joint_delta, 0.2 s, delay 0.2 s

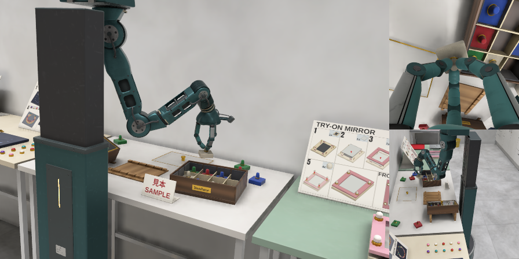R joints 56 12 117 28 -98 147, 334 -286 134, 0 1 -100, -98 19 0, 7, tips 0 -12 152, 10 6 153, -10 6 152. Torso joints 770. Base. Camera -971 -890 538, 87 44 -23, 46 -88 6

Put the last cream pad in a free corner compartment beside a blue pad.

R580577377440575548493t500515492i480488486m519489487
